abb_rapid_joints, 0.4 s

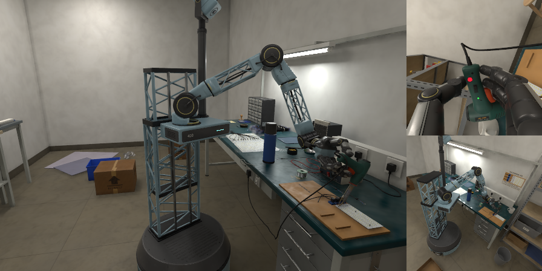R joints -51 57 -13 103 -99 73 -30, 783 275 224, 85 -53 -4, -14 -15 -98, 32, tips 0 -27 175, 30 19 177, 0 29 177, -30 55 178. Torso joints 512. Base. Camera 1114 -715 548, -76 60 -25, 62 78 0
MoveAbsJ [-51.1,56.7,-13.3,102.8,-98.8,72.8,-30.4], vmax, fine, tool0;
g_MoveTo 32.4;
Set_thumb [0.0,-27.2,175.3];
Set_index [30.3,19.0,177.5];
Set_middle [0.0,28.5,177.4];
Set_ring [-30.3,55.3,177.8];
Set_torso [511.9];
Set_base [0.0,0.0,0.0];

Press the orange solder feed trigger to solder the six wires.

MoveAbsJ [-51.1,56.6,-13.2,102.9,-98.8,72.7,-30.2], vmax, fine, tool0;
g_MoveTo 17.9;
Set_thumb [0.0,-2.7,166.1];
Set_index [30.3,-0.5,169.5];
Set_middle [0.0,7.7,170.4];
Set_ring [-30.3,48.3,177.8];
